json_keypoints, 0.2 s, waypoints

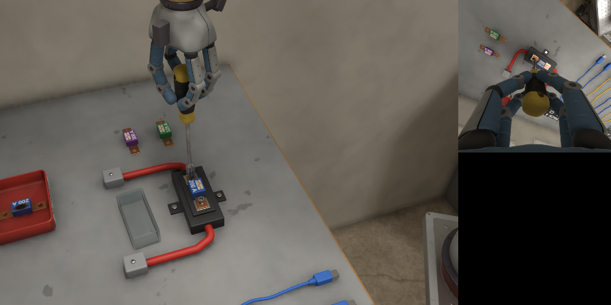R 849 -22 229, 2 5 -100, -91 41 0, 6, tips 18 -11 146, 18 11 147, -18 11 147, -18 -10 147. Base. Camera 643 572 715, 16 -69 -70, -97 -23 0
{"arm": {"points": [847.0, -28.0, 348.4, 861.0, -27.1, 228.5, 837.2, -16.5, 228.7], "thumb": [18.1, -11.2, 146.2], "index": [18.4, 10.9, 147.2], "middle": [-18.4, 10.8, 147.1], "ring": [-18.4, -10.2, 147.0]}, "base": [0.0, 0.0, 0.000]}

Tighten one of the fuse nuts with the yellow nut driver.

{"arm": {"points": [846.8, -27.0, 347.4, 858.0, -24.9, 227.5, 839.8, -16.8, 227.6], "thumb": [16.3, 1.5, 140.0], "index": [18.4, 1.5, 143.5], "middle": [-18.4, -2.4, 141.8], "ring": [-18.4, -9.8, 146.9]}, "base": [-0.5, 0.1, 0.001]}
